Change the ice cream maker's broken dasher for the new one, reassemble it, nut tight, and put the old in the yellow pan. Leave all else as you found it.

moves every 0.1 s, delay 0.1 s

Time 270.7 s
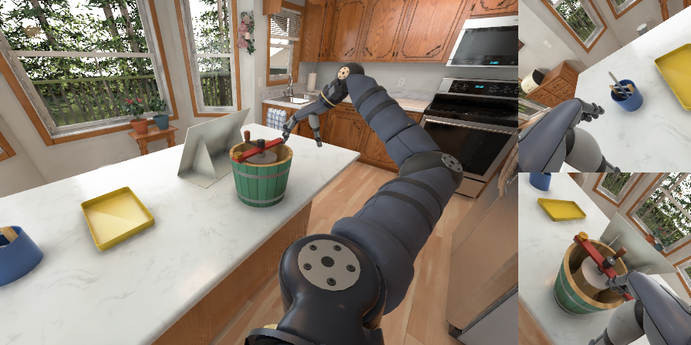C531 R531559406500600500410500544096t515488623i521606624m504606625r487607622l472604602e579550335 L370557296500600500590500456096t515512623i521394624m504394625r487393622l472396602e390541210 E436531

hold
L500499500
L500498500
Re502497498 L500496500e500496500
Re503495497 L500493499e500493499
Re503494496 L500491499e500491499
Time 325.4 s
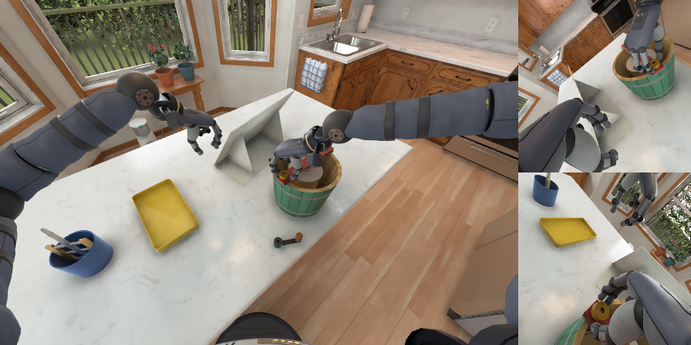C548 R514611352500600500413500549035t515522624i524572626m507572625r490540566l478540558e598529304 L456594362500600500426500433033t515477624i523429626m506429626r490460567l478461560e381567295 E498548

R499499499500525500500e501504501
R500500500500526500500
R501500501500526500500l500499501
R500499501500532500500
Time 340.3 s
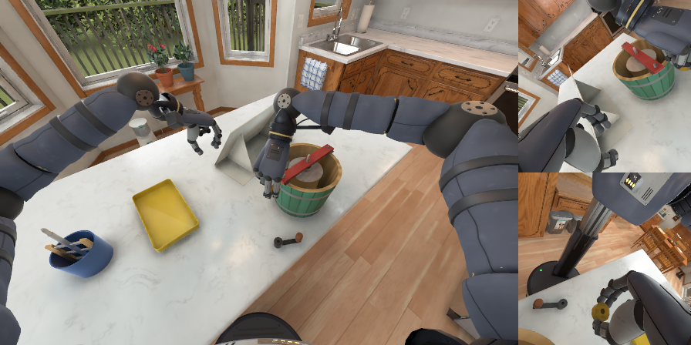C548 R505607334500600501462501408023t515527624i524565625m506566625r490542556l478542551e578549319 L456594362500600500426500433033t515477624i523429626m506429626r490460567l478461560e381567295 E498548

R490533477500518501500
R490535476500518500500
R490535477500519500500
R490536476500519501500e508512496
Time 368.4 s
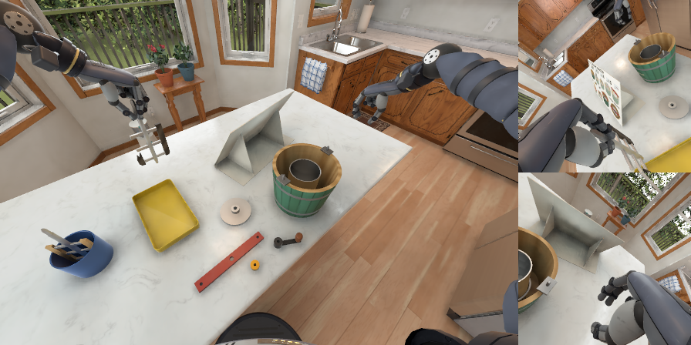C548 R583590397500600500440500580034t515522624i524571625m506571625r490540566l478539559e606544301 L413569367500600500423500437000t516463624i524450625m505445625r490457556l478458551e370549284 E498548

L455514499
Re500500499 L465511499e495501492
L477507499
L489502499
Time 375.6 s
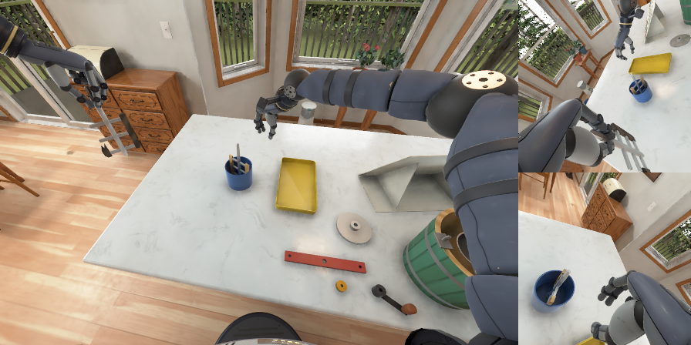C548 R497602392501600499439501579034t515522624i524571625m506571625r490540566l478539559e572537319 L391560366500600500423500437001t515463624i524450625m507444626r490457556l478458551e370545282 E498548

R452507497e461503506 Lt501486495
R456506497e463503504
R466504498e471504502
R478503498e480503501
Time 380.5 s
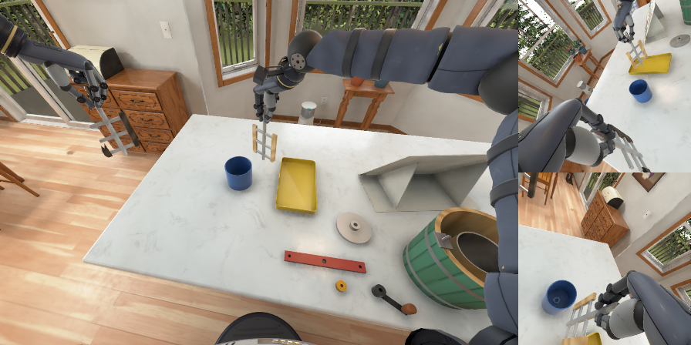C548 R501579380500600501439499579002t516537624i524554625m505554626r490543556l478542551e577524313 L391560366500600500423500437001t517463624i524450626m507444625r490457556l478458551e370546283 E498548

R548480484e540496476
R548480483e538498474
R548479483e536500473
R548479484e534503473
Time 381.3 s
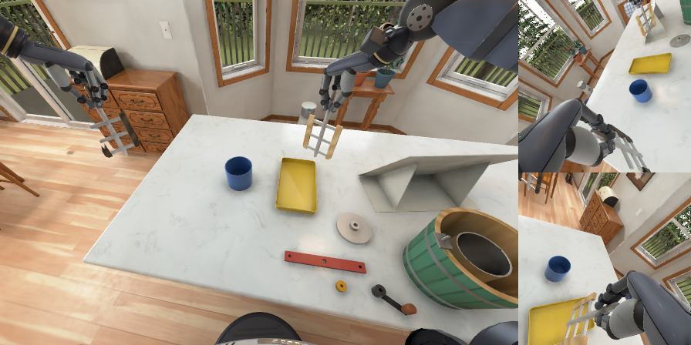C548 R540563367500600501439499579002t516537624i524554625m505554626r490543556l478542551e610524290 L391560366500600500423500437001t517463624i524450626m507444625r490457556l478458551e370546282 E498548

R548479484e521508473
R547480484e518508475
R545480485e515508478
R538483488e511506483
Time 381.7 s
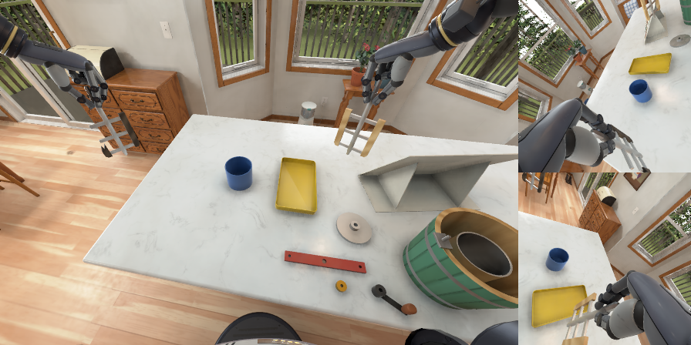C548 R562553359500600501439499579002t516537624i524554625m505554626r490543556l478542551e619527278 L391560366500600500423500437001t517463624i524450626m507444625r490457556l478458551e370546283 E498548

R527488491
R515493495
R506497498t499512496m500493496
hold
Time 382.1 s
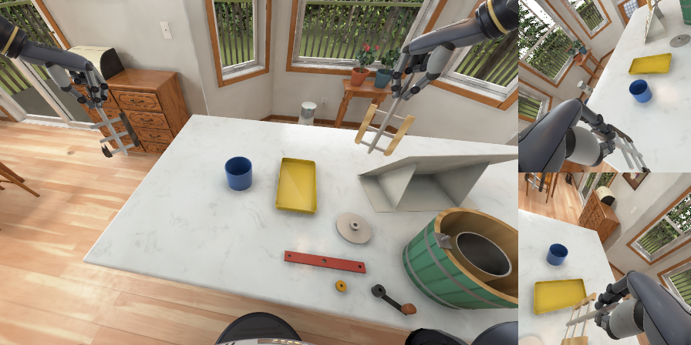C548 R573549356500600500439499579002t516537624i524554625m505554626r490543556l478542551e623530273 L391560366500600500423500437001t517463624i524450626m507444625r490457556l478458551e370546283 E498548

hold
hold
B500500498
B501500490
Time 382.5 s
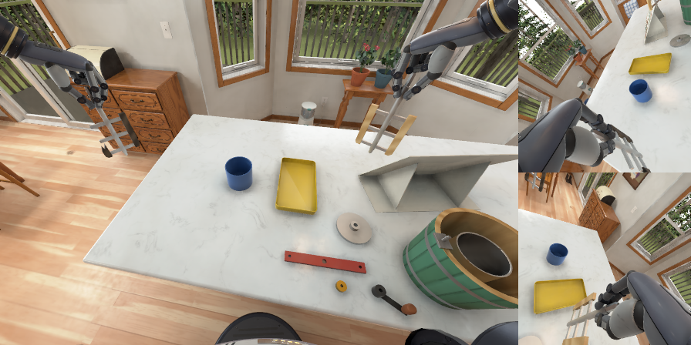C548 R573549356500600500439500579002t515537624i524554625m505555625r490543556l478542551e623530272 L391560366500600500423500437001t517463624i524450626m507444625r490457556l478458551e370546282 E498548

B502500479
L502499501 B503500468
R503500500 Lt500486495i499503499 B503500458
L503499501 B504500448
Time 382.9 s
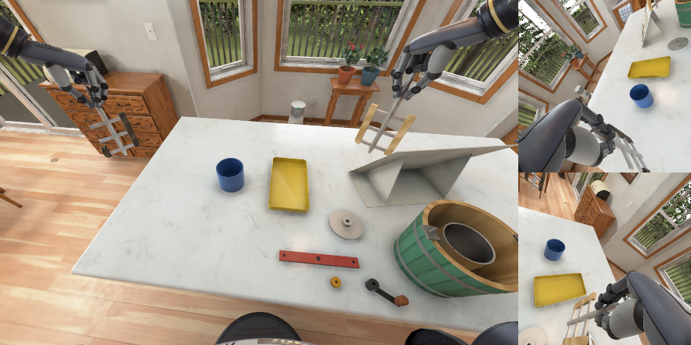C548 R573548356500600500439500579002t515537624i524554625m505555625r490543556l478542551e623530274 L391560366500600500423500437001t517463624i524450626m507444625r490457556l478458551e369546280 E498548

L503499500 B505500440
R502499498 B505500434
B505500428
B506500424
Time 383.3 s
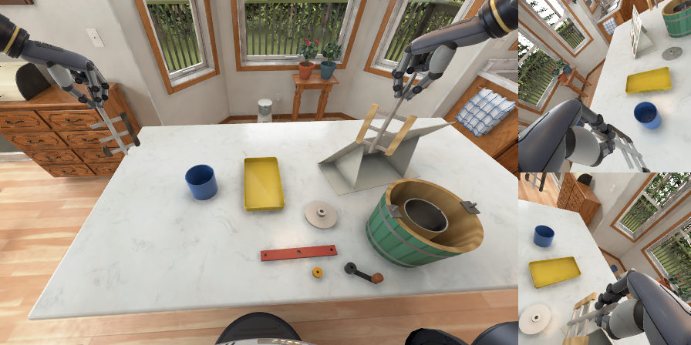C548 R573548355500600500439500579002t515537624i524554625m505555625r490543556l478542551e623530272 L392560366500600500423500437001t516463624i524449626m507444625r490457556l478458551e370546283 E498548

L501499499 B507499421
B507499420
B506499421
B506499423
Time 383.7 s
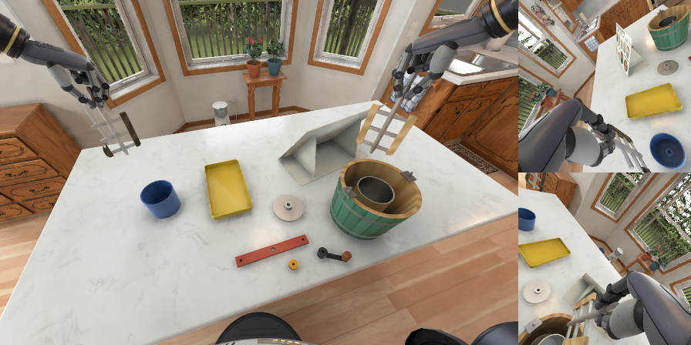C548 R573548355500600500439500579002t515537624i524554625m505555625r490543556l478542551e622530275 L392560366500600500423500437001t516463624i524449626m507444625r490457556l478458551e368546278 E498548

B506499426
B506500432
B505500439
B504500445
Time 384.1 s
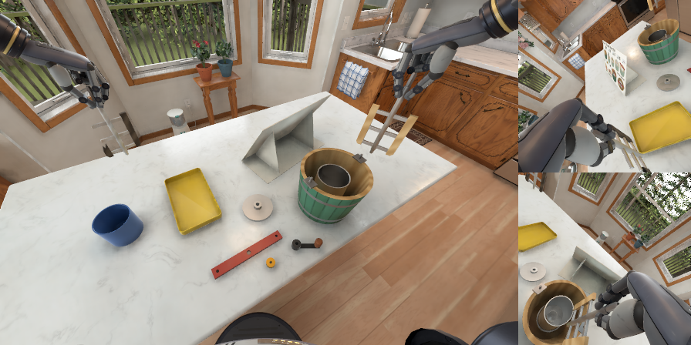C548 R573548355500600500439500579002t515537624i524554625m505555625r490543556l478542551e623530272 L392560366500600500423500437001t516463624i524449626m507444625r490457556l478458551e370546283 E498548

B503500453
R499499499 B503500464
R498499499 L498499498 B502500475
B501500485
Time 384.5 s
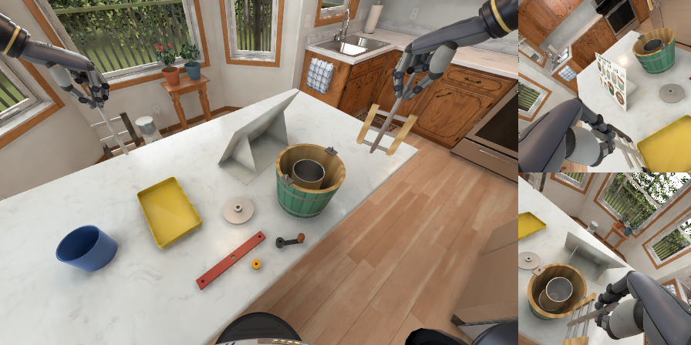C548 R573549355500600500439500579002t515537624i524554625m505555625r490543556l478542551e622530273 L392560366500600500423500437001t516463624i524449626m507444625r490457556l478458551e369546282 E498548

R497499500 L497500498
hold
hold
hold
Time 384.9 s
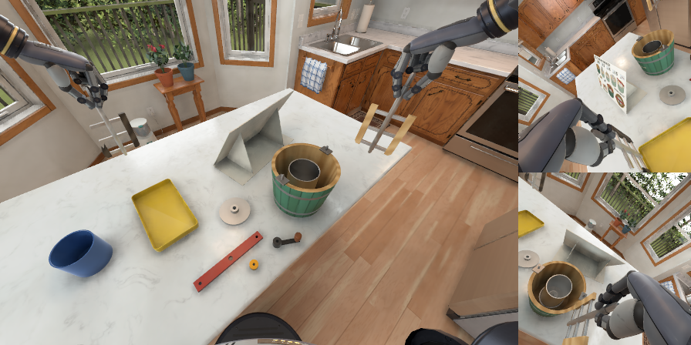C548 R573548355500600500439500579002t515537624i524554625m505555625r490543556l478542551e623530272 L391560366500600500423500437001t516463624i524449626m507444625r490457556l478458551e370546282 E498548

hold
R501495500
R500488500
R499479499
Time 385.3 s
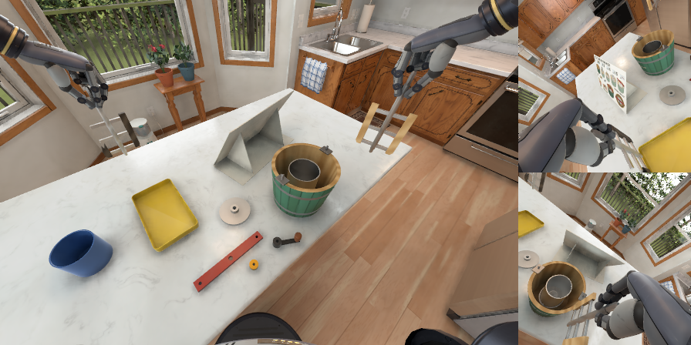C548 R573547356500600500439500579002t515537624i524554625m505555625r490543556l478542551e622530273 L391560366500600500423500437001t516463624i524449626m507444625r490457556l478458551e369546282 E498548

R499472499
R500462499
R499456500e487478508
R493461502500498500500e484477510
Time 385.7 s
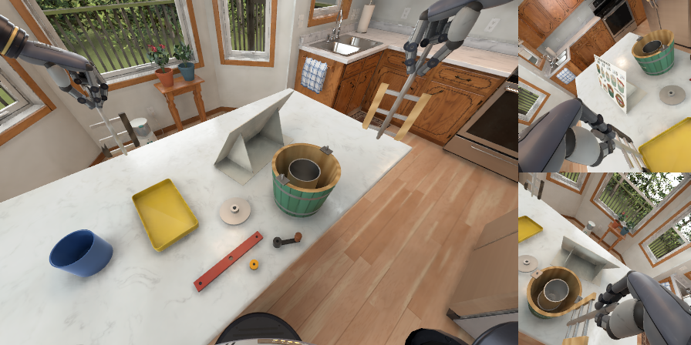C548 R573534355500600500439500579002t515537624i524554625m505555625r490543556l478542551e620525275 L391560366500600500423500437001t516463624i524449626m507444625r490457556l478458551e370546282 E498548

R486472504500496500500
R477499508500494499500
R470525511501493499500
R468540512501492500500
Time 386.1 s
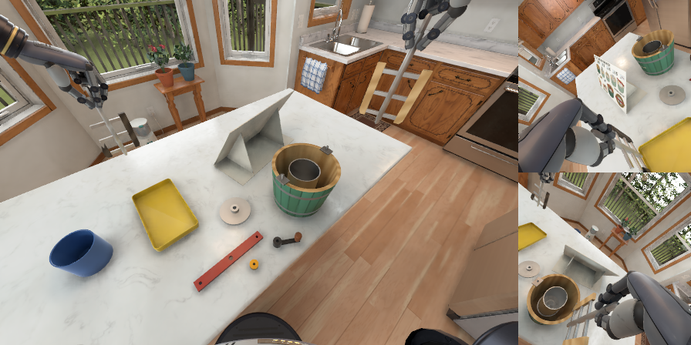C548 R565527358501600500434500575002t515537624i524554625m505555625r490543556l478542551e614518280 L391560366500600500423500437001t516463624i524449626m507444625r490457556l478458551e370546283 E498548

R469542511501492500500e498510511 Lt499486495
R470541511501492500500e496508512
R469540510501492500500e495510514
R468540510501492501500e493511516
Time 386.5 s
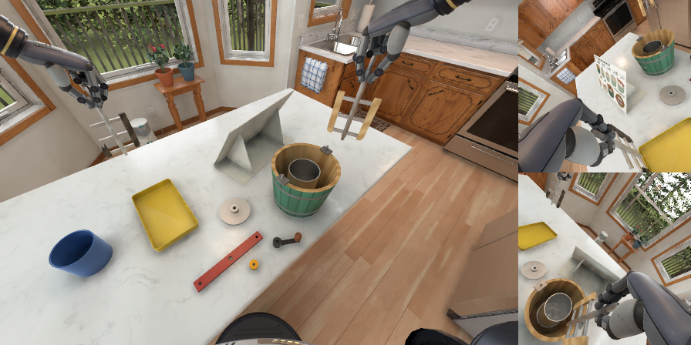C548 R552545363501600502425500566002t515537624i524554625m505555625r490543556l478542551e612522285 L391560366500600500423500437001t516463624i524449626m507444625r490457556l478458551e370546282 E498548

R469541510501492501500e492511517
R471542510501492500500e491512517
R474543508501493500500e491513517
R482542505501496500500e495514512
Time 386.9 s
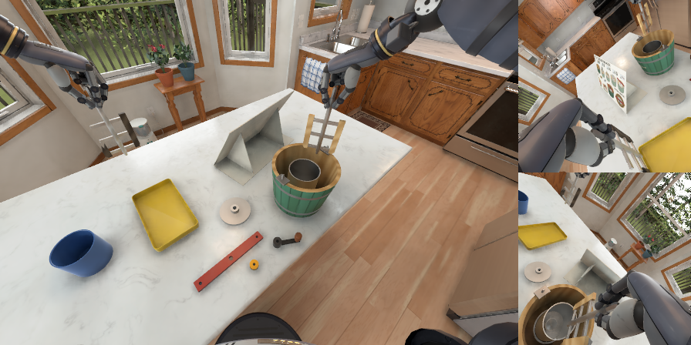C548 R540561367501600502418499558002t515537624i524554625m505555625r490543556l478542551e609527293 L391560366500600500423500437001t516463624i524449626m507444625r490457556l478458551e370546282 E498548

R491538503501498501500i498493497m501492496e499513507
R497529500
R500519499
R501509499500500500500
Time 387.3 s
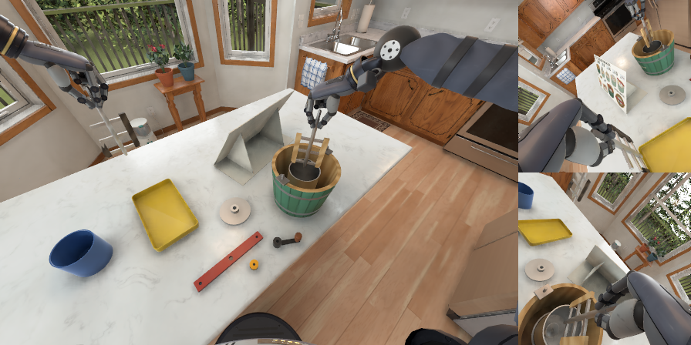C548 R535578369500600503416498554002t515537624i523553625m507555626r490543556l478542551e608532296 L391560366500600500423500437001t516463624i524449626m507444625r490457556l478458551e370546282 E498548

hold
hold
hold
R500504499504500498500
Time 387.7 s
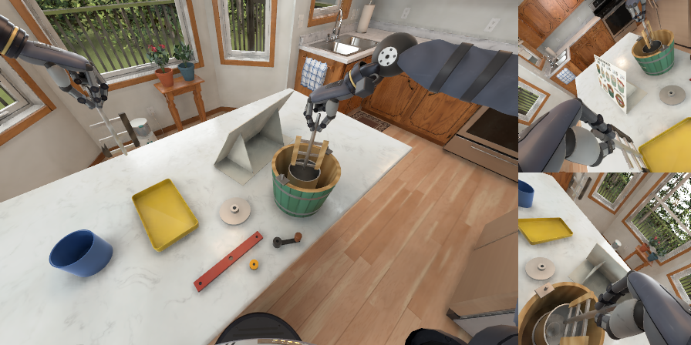C548 R535580369500600503416498554002t515537624i523553625m507555626r490543556l478542551e608533296 L391560366500600500423500437001t516463624i524449626m507444625r490457556l478458551e370546282 E498548

R500509498507500497500i499495498m499492496
R500512498505500498500
R500513499
R500513500
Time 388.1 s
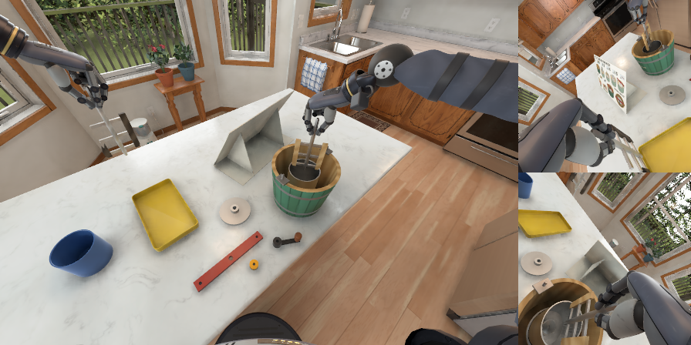C548 R535584369503599510416497554002t515537624i524553625m507555626r490543556l478542551e609534296 L391560366500600500423500437001t516463624i524449626m507444625r490457556l478458551e370546283 E498548

R500511500
hold
R500501499
hold
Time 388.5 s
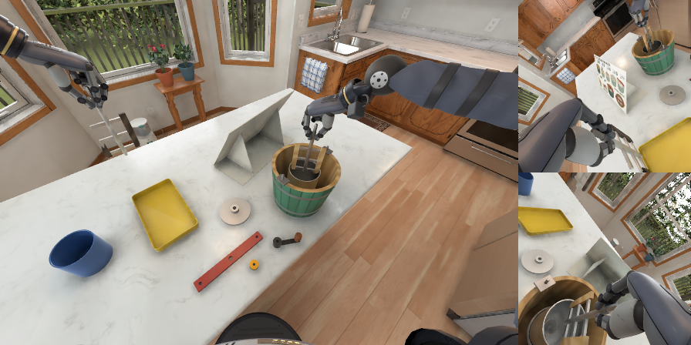C548 R535588369503600509416497554002t515537624i524553625m507555626r490543556l478542551e609536296 L391560366500600500423500437001t516463624i524449626m507444625r490457556l478458551e370546282 E498548

Rt501513495m499491495
R500501500
R500507500
R500514500
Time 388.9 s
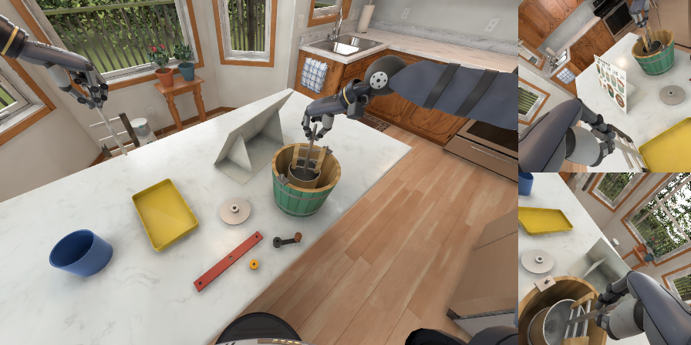C548 R535588369503600510416497554002t515537624i524553625m506555625r490543556l478542551e609536296 L391560366500600500423500437001t516463624i524449626m507444625r490457556l478458551e370546282 E498548

R500522499e500504501
R501529499
R500534499
R500538500
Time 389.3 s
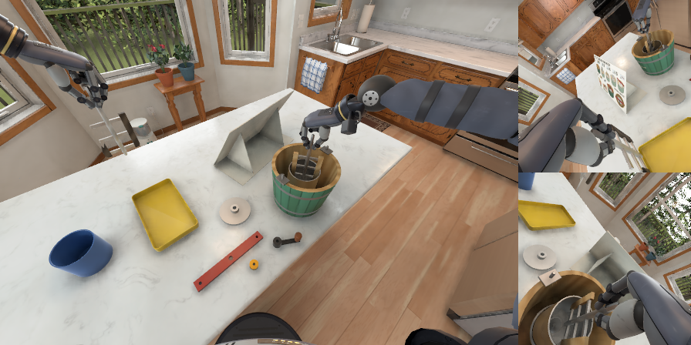C548 R535597369503600509416498554002t515537624i524553625m506555625r490543556l478542551e609538297 L391560366500600500423500437001t516463624i524449626m507444625r490457556l478458551e370546282 E498548

R500538500
R500535500e497511505
R500526499
R500517499
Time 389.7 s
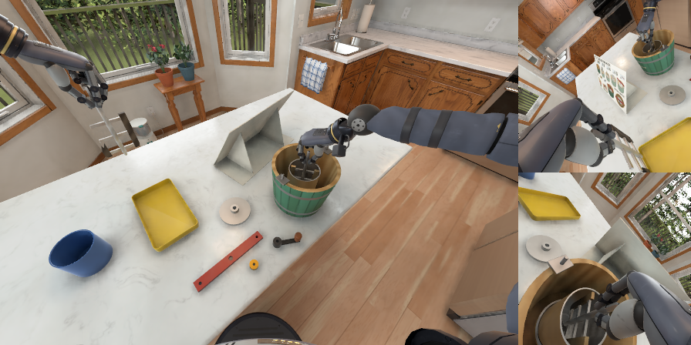C548 R535614369503600509416498554002t515537624i524553625m506555625r490543556l478542551e608544299 L391560366500600500423500437001t516463624i524449626m507444625r490457556l478458551e370546282 E498548

R500508499
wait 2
R501501500
R501502500
hold
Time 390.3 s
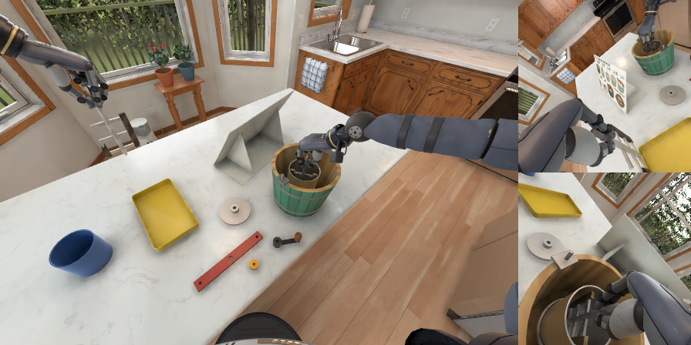C548 R535618369503599510416497554002t515537624i524553625m506555625r490543556l478542551e608546300 L391560366500600500423500437001t516463624i524449626m507444625r490457556l478458551e370546283 E498548

R500502500
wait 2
Rt501509497i499496499m499493497
Rt500503499i500499500m500498499
R501503499t500499500i500501500m500501500
R501502499t500498500i500502500m501502500
